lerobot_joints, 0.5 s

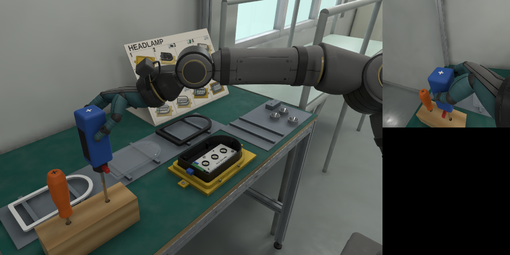R joints 30 40 76 80 -34 29 59, 580 289 244, 2 78 -62, 100 -2 0, 35, tips 13 14 105, 20 62 105, 5 62 105. Torso joints 419. Base. Camera 154 481 507, 59 -63 -51, -73 -69 1
{"j1.pos": 30.3, "j2.pos": 40.0, "j3.pos": 76.0, "j4.pos": 80.0, "j5.pos": -34.4, "j6.pos": 28.7, "j7.pos": 59.3, "grip.pos": 44, "thumb_x.pos": 13.3, "thumb_y.pos": 14.4, "thumb_z.pos": 104.7, "index_x.pos": 20.2, "index_y.pos": 62.4, "index_z.pos": 105.2, "middle_x.pos": 5.0, "middle_y.pos": 62.4, "middle_z.pos": 104.9, "t1.pos": 419.2, "forward.pos": 0.0, "left.pos": 0.0, "turn_left.pos": 0.0}

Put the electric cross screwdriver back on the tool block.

{"j1.pos": 30.6, "j2.pos": 40.0, "j3.pos": 75.7, "j4.pos": 81.0, "j5.pos": -34.4, "j6.pos": 27.7, "j7.pos": 59.5, "grip.pos": 26, "thumb_x.pos": 18.4, "thumb_y.pos": 53.4, "thumb_z.pos": 89.6, "index_x.pos": 18.1, "index_y.pos": 43.7, "index_z.pos": 100.4, "middle_x.pos": 4.9, "middle_y.pos": 42.1, "middle_z.pos": 96.8, "t1.pos": 419.3, "forward.pos": -0.1, "left.pos": 0.2, "turn_left.pos": 0.0}
